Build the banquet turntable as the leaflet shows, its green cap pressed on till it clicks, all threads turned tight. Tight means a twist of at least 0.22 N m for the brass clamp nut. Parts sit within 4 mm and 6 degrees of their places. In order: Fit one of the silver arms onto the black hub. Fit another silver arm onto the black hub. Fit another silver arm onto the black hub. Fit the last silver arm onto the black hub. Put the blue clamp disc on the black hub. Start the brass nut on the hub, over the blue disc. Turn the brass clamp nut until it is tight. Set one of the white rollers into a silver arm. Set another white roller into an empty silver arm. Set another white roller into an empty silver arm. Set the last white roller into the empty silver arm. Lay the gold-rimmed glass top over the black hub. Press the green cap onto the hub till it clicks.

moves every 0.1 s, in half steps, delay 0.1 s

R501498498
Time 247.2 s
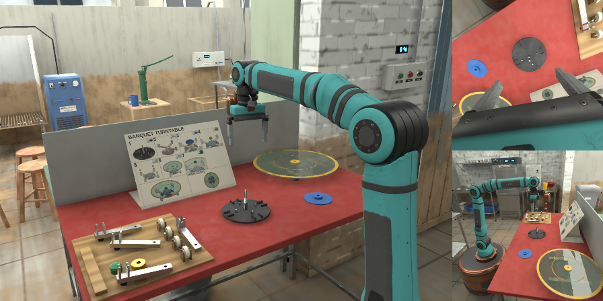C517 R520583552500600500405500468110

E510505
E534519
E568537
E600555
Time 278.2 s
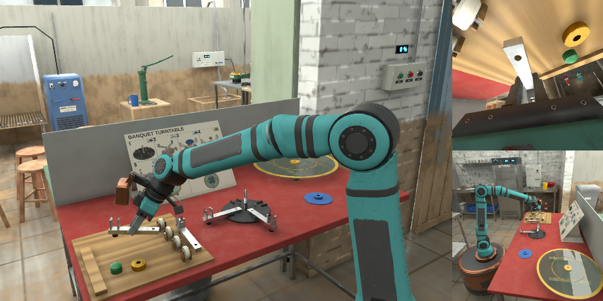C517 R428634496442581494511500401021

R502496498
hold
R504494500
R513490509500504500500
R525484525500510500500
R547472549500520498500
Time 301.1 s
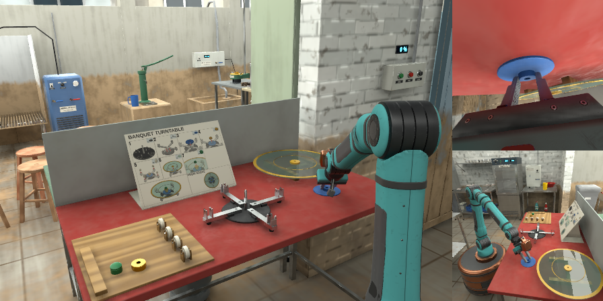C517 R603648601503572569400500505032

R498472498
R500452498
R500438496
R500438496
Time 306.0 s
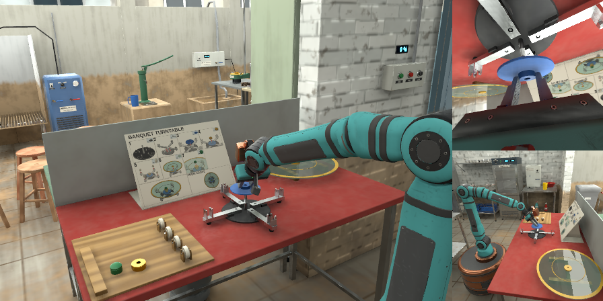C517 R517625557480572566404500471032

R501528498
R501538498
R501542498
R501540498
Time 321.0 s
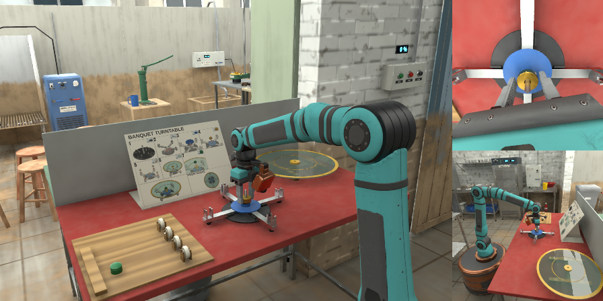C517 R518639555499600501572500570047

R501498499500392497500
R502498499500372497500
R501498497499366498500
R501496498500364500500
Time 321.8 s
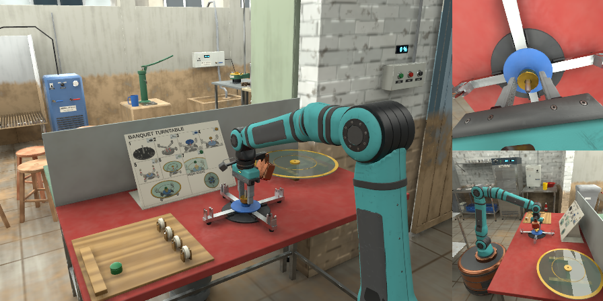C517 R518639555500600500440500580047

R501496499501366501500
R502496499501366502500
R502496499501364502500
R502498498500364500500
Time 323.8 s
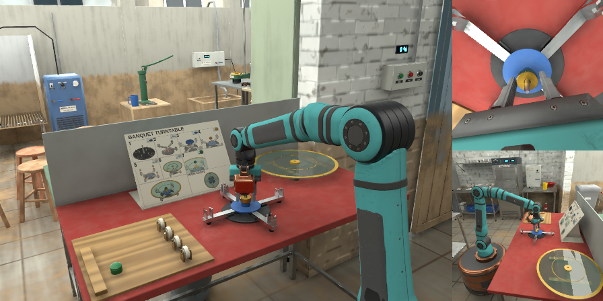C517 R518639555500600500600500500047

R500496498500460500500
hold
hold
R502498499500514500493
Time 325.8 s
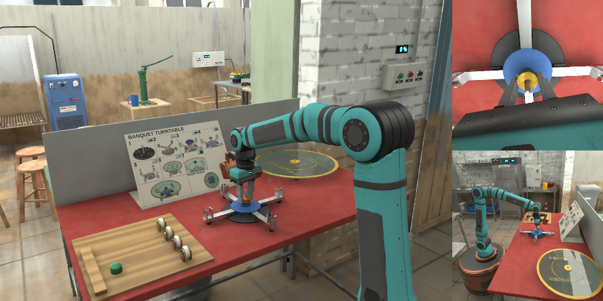C517 R517639555500600500418500442040

R502498497500632500500
R503498497500632500500
R502498496500632500500
R502498496500632500500
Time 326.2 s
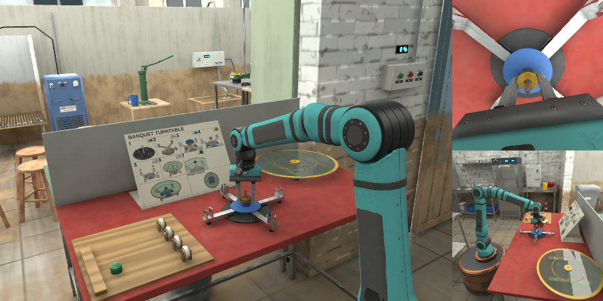C517 R518639556500600500402500519040

R501498498500632500500
R501498497500632500500
R500498497500634500500
R500498497499634502500
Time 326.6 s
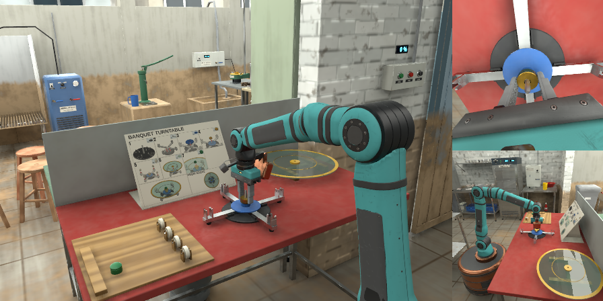C517 R518639555500600500446500584040

R501498498499632502500
R501498498499632502500
R500498498500632500500
R500498498500632500500
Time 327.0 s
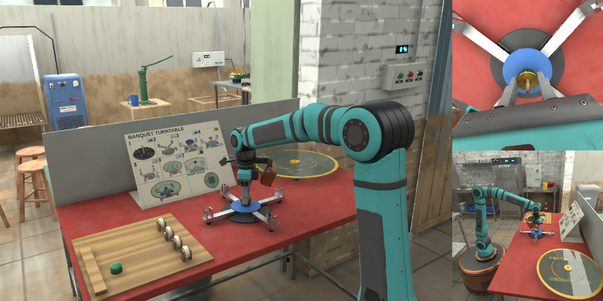C517 R518640555500600500523500597040

R499498498500604500500
R501498497500562500500
hold
hold
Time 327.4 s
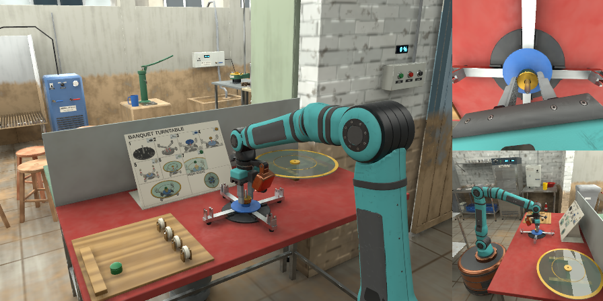C517 R518640555500600500571500570040

hold
R501498499500500500510
R501498499500500500507
hold
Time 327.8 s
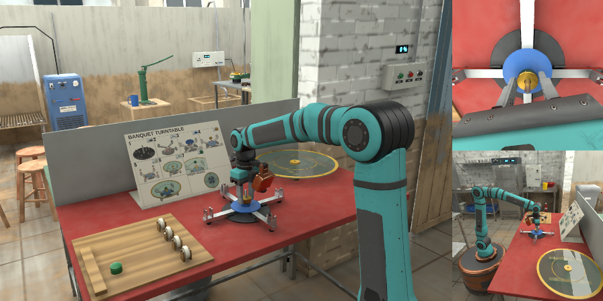C517 R518640555500600500572500569050

R501496499500472500500
R501496499500428500500
R501496499500388500500
R502498499500370500500
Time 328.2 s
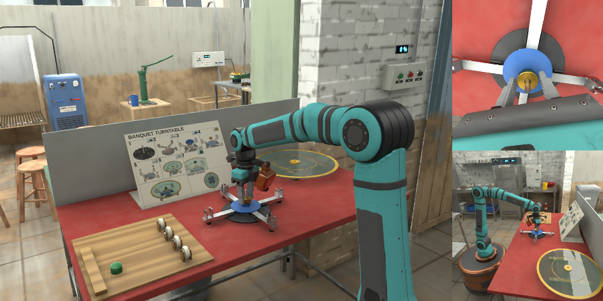C517 R518639555500600500553500585047

R500498500500366500500
R499498498500366500500
R500498498502366500500
R502498498502364500500
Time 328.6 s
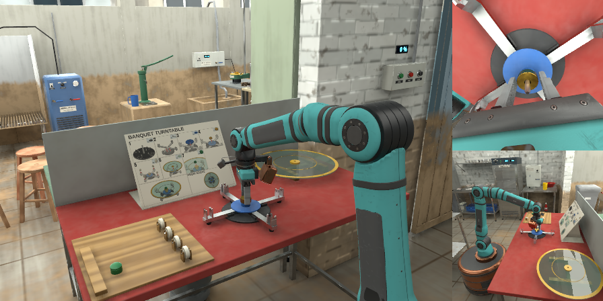C517 R517640555500600499475501597047

R503498499502364501500
R501498498500364500500
R501498499500366500500
R502496499500366500500
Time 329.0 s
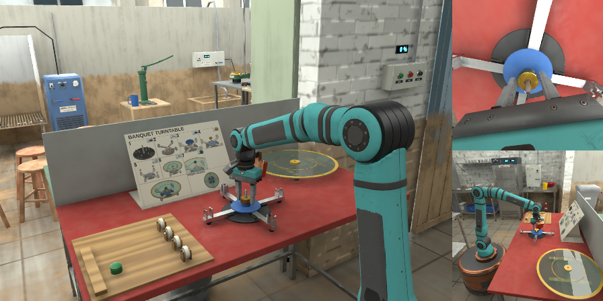C517 R518640555500600500408500538047

R502496499500366500500
R502496498500366500500
R500498498500366500500
R500498498500366500500
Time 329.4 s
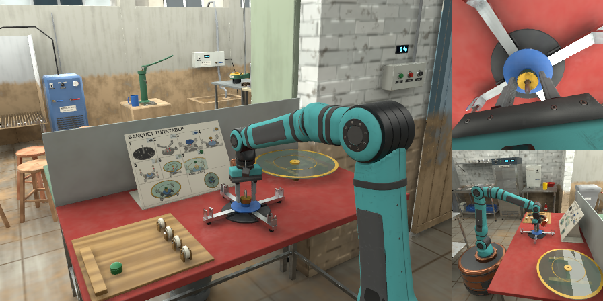C517 R518639555500600500405500469047

R501498498500366500500
R501498498500364500500
R501498499500364500500
R502498499500366500500
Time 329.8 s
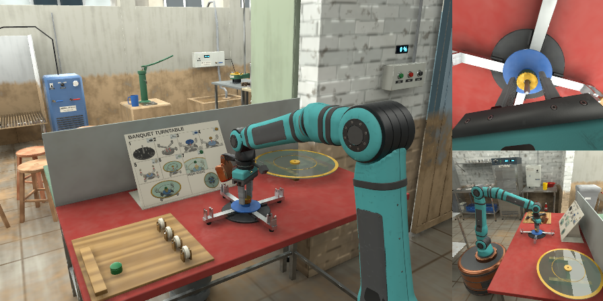C517 R517640555500600500458501409047

R502498499500366500500
R502496500498366500500
R502496498498366500500
R501498498500366500500
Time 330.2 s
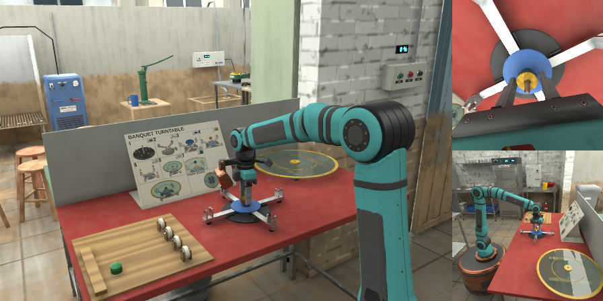C517 R518639555500600500538500407047

R501498498500366500500
R501498498500364500500
R502498499500364500500
R502498499500374500500
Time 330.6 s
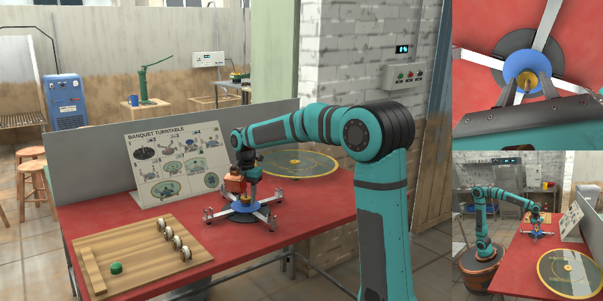C517 R518639555500600500593500464047

R502498499500400500500
R502498500500432498487
R500498498500464500500
hold
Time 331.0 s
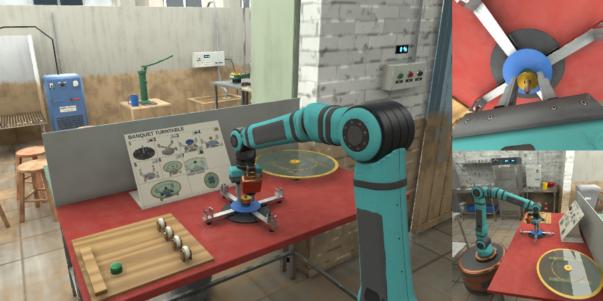C517 R518640555500600500598500521040

hold
R502498499500516500493
R502498499500558500504
R502498499500600500500
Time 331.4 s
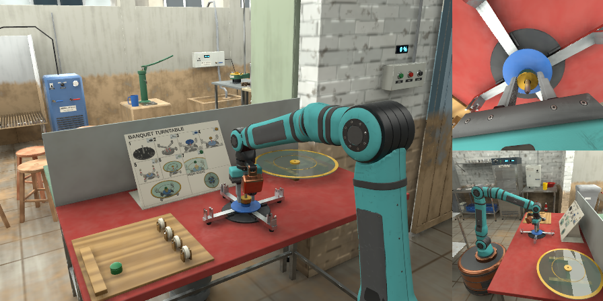C517 R518640555500600500598500519040

R502498498500624500500
R502498498500632500500
R501498498500632500500
R501498497500632500500
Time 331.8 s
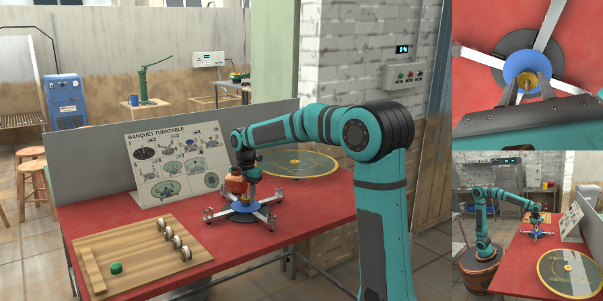C517 R518640555500600500586500449040

R502498499500632500500
R501498499500632500500
R501498498500634500500
R503498499500632500500
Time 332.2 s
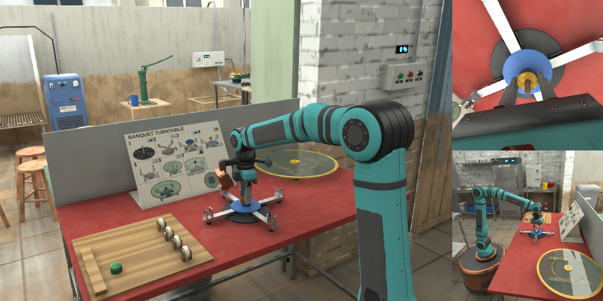C517 R517640555500600500523500403040

R502498498500632500500
R502498498500632500500
R501498498500634500500
R501498497500634500500
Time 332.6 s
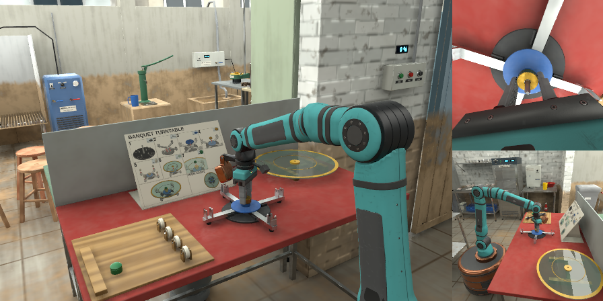C517 R517640555500600500446500416040

R502498499500632500500
R503498497500632500500
R502498496500632500500
R501498498500632500500
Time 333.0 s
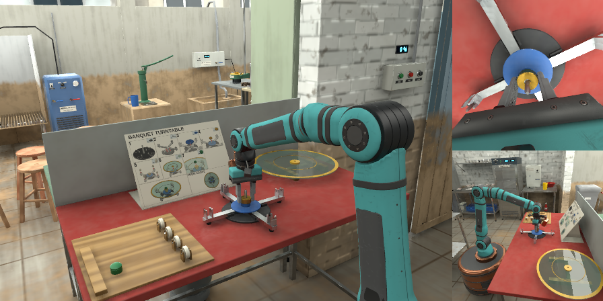C517 R518640555500600500402500481040

R502498498500632500500
R502498498500632500500
R501498497500634500500
R501498497500634500500
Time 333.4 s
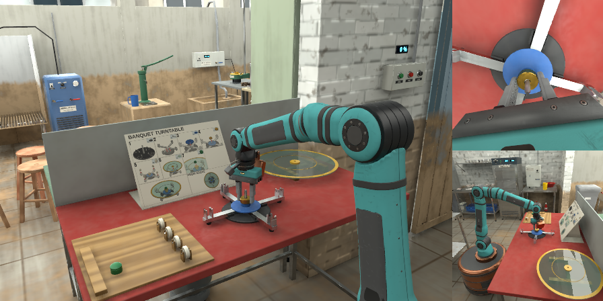C517 R518640555500600500418500557040

R500498497500634500500
R501498498500632500500
R501498498500632500500
R500498498500632500500
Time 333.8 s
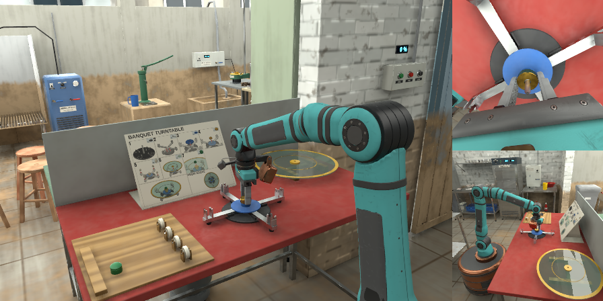C517 R518640555500600500485500599040

R502498498500632500500
R502498498500632500500
R501498497500600500500
R501498497500558500500
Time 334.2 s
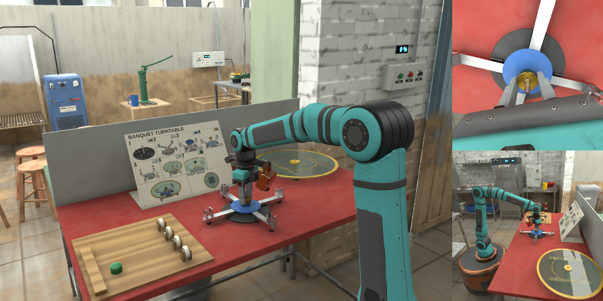C517 R518640555500600500560500580040

hold
hold
hold
R501496499500498500510
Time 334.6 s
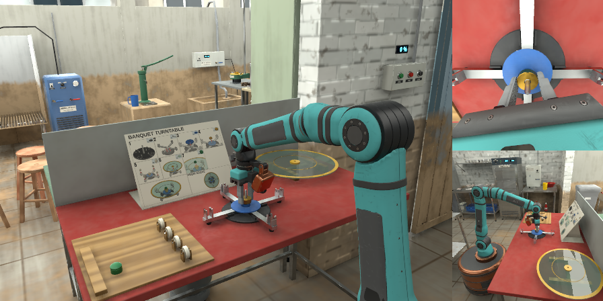C517 R518640555500600500572500569040

R501496499500498500507
hold
R501498499500468500500
R501498499500424500500
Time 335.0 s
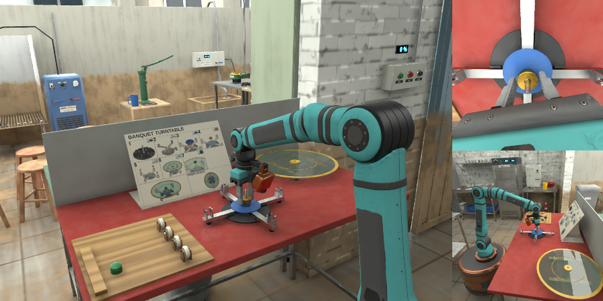C517 R518640555500600500572500570047

R501498499500386500500
R502498499502368499500
R502498499502366499500
R501498498500364500500
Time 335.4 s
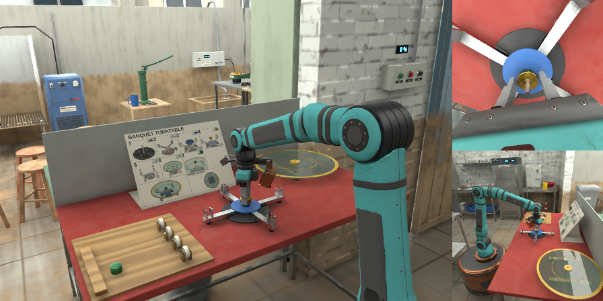C517 R518640555500600500514500599047

R500498498500366500500
R500498498500366500500
R501498498502366501500
R501496498500364500500
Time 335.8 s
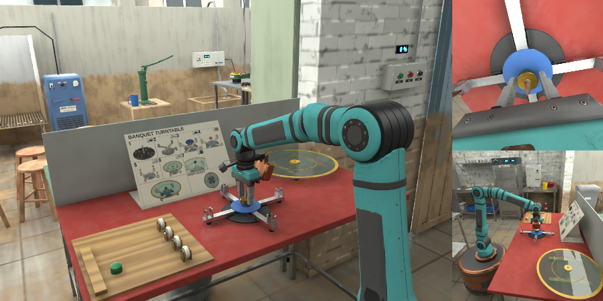C517 R517640555500600500437500578047

R501496499500364500500
R502498499500366500500
R502498499500366500500
R502498498500366500500
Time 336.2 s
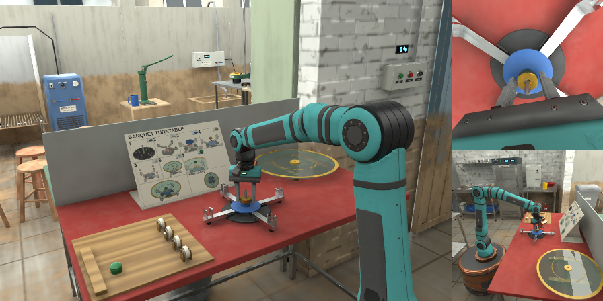C517 R518640555500600500400500507047

R502496498500366500500
R500498498500366502500
R501498498499366502500
R501498498500364500500
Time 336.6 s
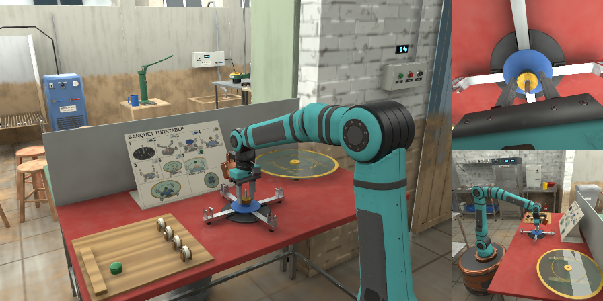C517 R518640555500600500427500432047

R502498499500364500500
R502496499500364500500
R502498499500366500500
R502498500500366500500
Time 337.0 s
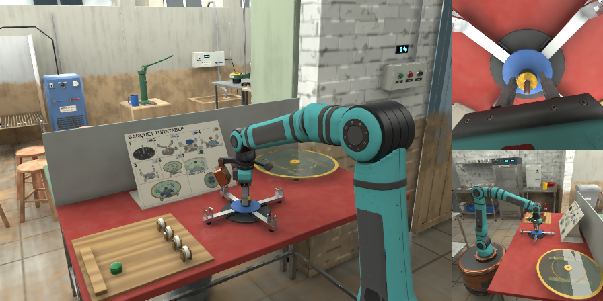C517 R518640555500600500500500400047

R502498498500366500500
R501496498500366500500
R501496498500366500500
R500498500500366500500
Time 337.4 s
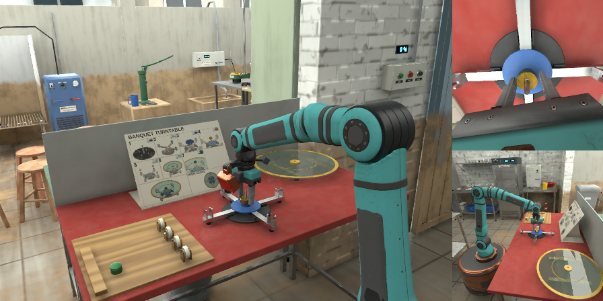C517 R518640555500600500573500431047

R502498499499366498500
R502498499499376498500
R501498498500402500500
R500498498500434500487
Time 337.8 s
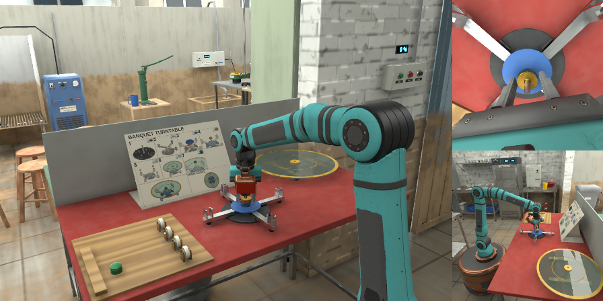C517 R518640555500600500600500503047

R500498498500466500500
hold
hold
R502498500500520500500
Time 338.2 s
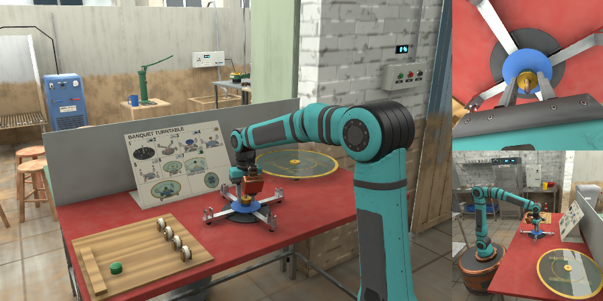C517 R518640555500600500597500524040

R502498500500562500493
R502498500500604500504
R502498500500626500500
R502498500500634500500
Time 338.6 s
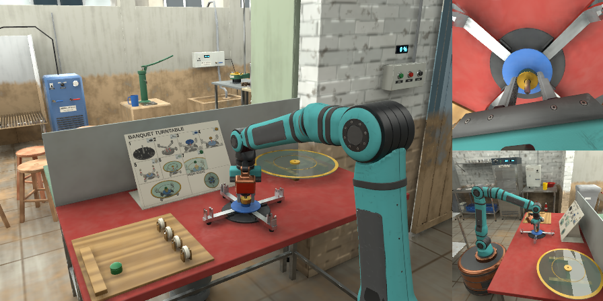C517 R517640555500600500599500485040

R502498500500634500500
R502498499500634500500
R502498499500634500500
R503498500500634500500
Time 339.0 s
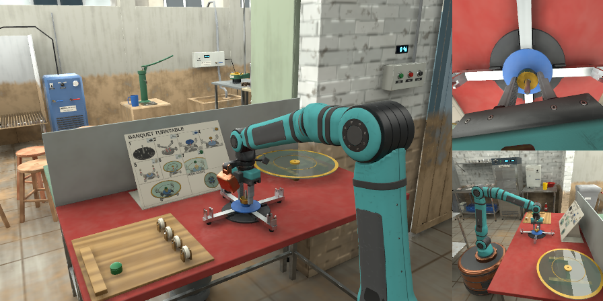C517 R517640555500600500558500419040

R503498499500634500500
R503498499500634500500
R502498498500634500500
R504498498500634500500
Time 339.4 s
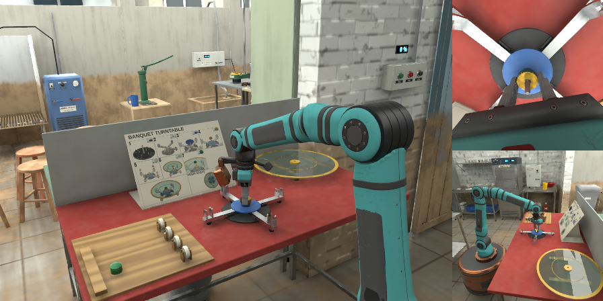C517 R517640555500600500481500402040

R503498497500632500500
R503498496500632500500
R503498497500632500500
R503498497500634500500
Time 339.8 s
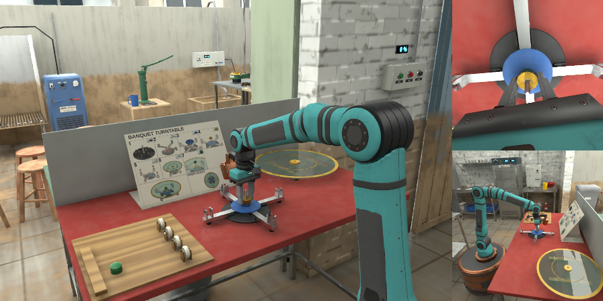C517 R517640556500600500416500445040

R502498496500634500500
R503498497500634500500
R502498496500634500500
R501498496500632500500
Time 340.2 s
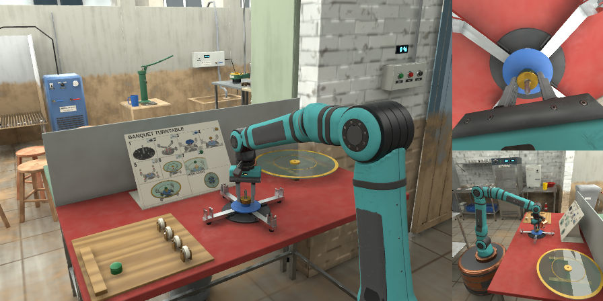C517 R518640556500600500403500523040

R501498496500632500500
R501498497500632500500
R500498497500634500500
R500498497500634500500
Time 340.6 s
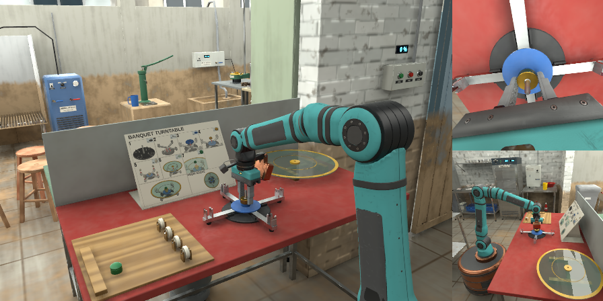C517 R518640555500600500449500586040

R499498497500634500500
R500498498500632502500
R500498498500632502500
R500498498500630502500
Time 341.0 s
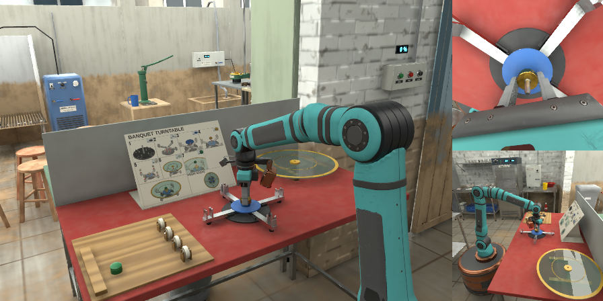C517 R518640555500600500527500596040

R499498498500596500500
R499498498500554500500
hold
hold
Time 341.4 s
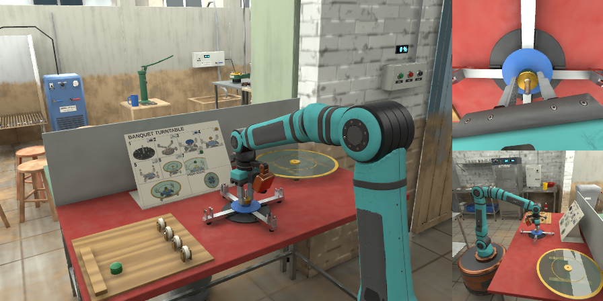C517 R518640555500600500572500570040

hold
R501498499500498500510
R501498499500498500508
hold
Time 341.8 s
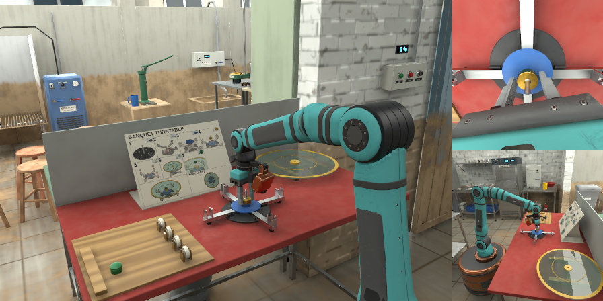C517 R518640555500600500572500569050

R501496499
R501496499501498501500
R501496499501464501500
R501498499500420500500
R501498499500382500500
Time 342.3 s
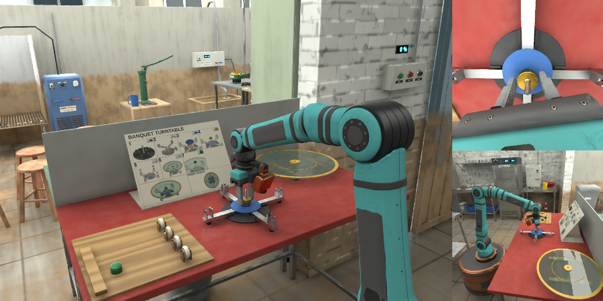C517 R518640555500600500569500573048

R500498500500368500500
R501498497500366500500
R502498498502366500500
R502498498502366500500
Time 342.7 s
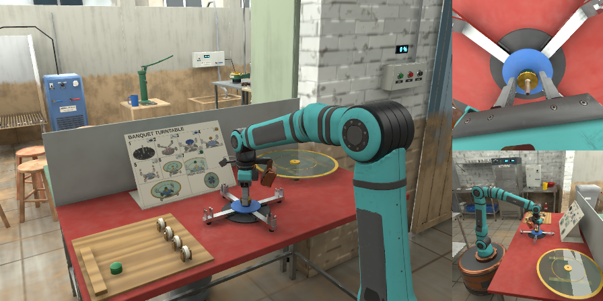C517 R518640555500600500502500600048

R500496498502364500500
R500496500500364500500
R500498500500364500500
R501498499500366500500
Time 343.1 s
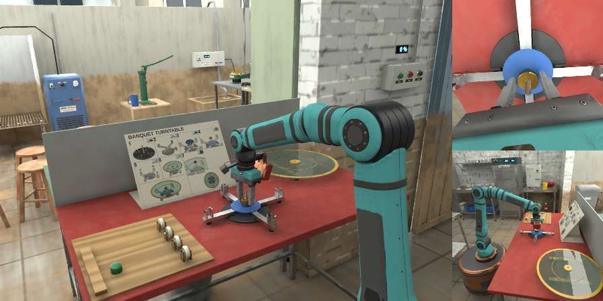C517 R518640555500600500428500569048

R502498499500366500500
R501496497500366500500
R502498498500366500500
R502498498500366500500
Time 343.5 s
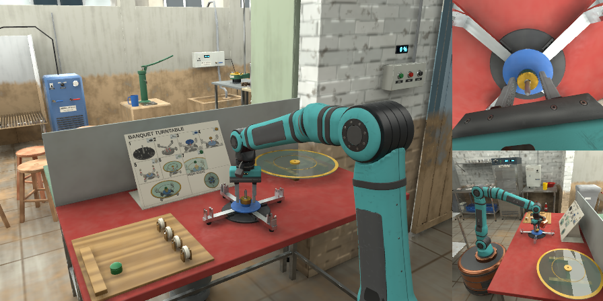C517 R518640555500600500400500495048

R502498499500366500500
R501498498500366500500
R501498498500364500500
R502498499500364500500
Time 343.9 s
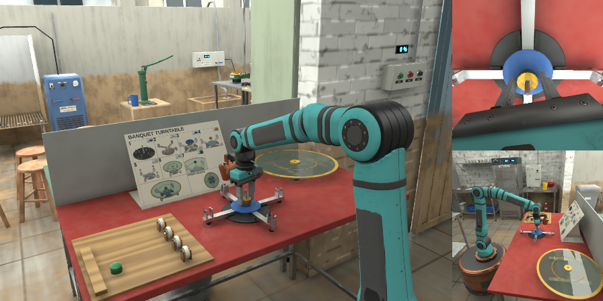C517 R518640555501600500435500424048

R502496499500364500500
R502496499498366501500
R502496500498366500500
R500498500500366500500
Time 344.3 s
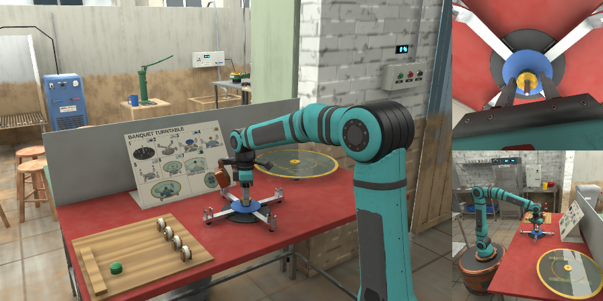C517 R518640555501600500512500401048

R501498498500366500500
R501498498500366500500
R501498499500366500500
R502498499500366500500
